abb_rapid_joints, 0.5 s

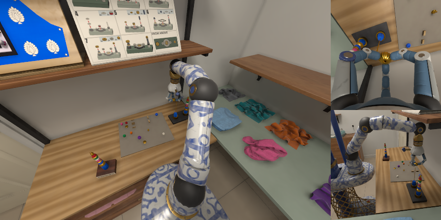R joints 43 38 33 70 -20 78 -53, 556 -217 991, 0 1 -100, 75 66 0, 25, tips 0 -22 132, 17 9 132, -17 10 133. Torso joints 473. Base. Camera 14 115 1501, 65 -32 -69, -44 -90 0
MoveAbsJ [43.1,38.1,33.2,70.1,-19.9,77.7,-52.8], vmax, fine, tool0;
g_MoveTo 25.1;
Set_thumb [0.0,-22.5,132.2];
Set_index [17.0,9.3,132.5];
Set_middle [-17.2,9.6,132.8];
Set_torso [472.9];
Set_base [0.0,0.0,0.0];

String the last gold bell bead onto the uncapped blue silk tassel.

MoveAbsJ [42.9,40.4,31.6,65.7,-20.5,79.0,-52.3], vmax, fine, tool0;
g_MoveTo 9.8;
Set_thumb [0.0,-19.6,130.4];
Set_index [13.0,6.4,130.4];
Set_middle [-12.1,7.2,129.2];
Set_base [0.1,-0.1,0.0];
